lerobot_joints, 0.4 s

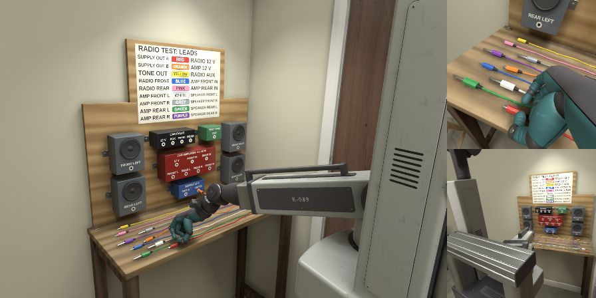R joints -22 75 28 27 -40 3, 575 310 867, -17 44 -88, 97 24 -7, 1, tips 17 33 103, 18 62 104, 6 36 86, -9 31 78, -18 32 70. Torso joints 679. Base. Camera -273 644 1419, 83 -50 -24, -51 -86 2
{"j1.pos": -21.8, "j2.pos": 74.7, "j3.pos": 28.1, "j4.pos": 27.4, "j5.pos": -39.5, "j6.pos": 2.6, "grip.pos": 1, "thumb_x.pos": 17.4, "thumb_y.pos": 33.0, "thumb_z.pos": 103.0, "index_x.pos": 18.4, "index_y.pos": 61.9, "index_z.pos": 104.0, "middle_x.pos": 6.5, "middle_y.pos": 36.1, "middle_z.pos": 85.8, "ring_x.pos": -8.7, "ring_y.pos": 31.4, "ring_z.pos": 77.7, "little_x.pos": -18.1, "little_y.pos": 32.0, "little_z.pos": 69.6, "t1.pos": 678.9, "forward.pos": 0.0, "left.pos": 0.0, "turn_left.pos": 0.0}

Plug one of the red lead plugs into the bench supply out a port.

{"j1.pos": -22.4, "j2.pos": 72.2, "j3.pos": 36.2, "j4.pos": 28.6, "j5.pos": -37.3, "j6.pos": 1.6, "grip.pos": 3, "thumb_x.pos": 17.1, "thumb_y.pos": 31.6, "thumb_z.pos": 104.0, "index_x.pos": 18.1, "index_y.pos": 63.4, "index_z.pos": 105.0, "middle_x.pos": 6.4, "middle_y.pos": 36.9, "middle_z.pos": 86.9, "ring_x.pos": -8.7, "ring_y.pos": 31.1, "ring_z.pos": 76.7, "little_x.pos": -17.7, "little_y.pos": 32.4, "little_z.pos": 70.6, "t1.pos": 678.9, "forward.pos": 0.0, "left.pos": 0.0, "turn_left.pos": 0.0}
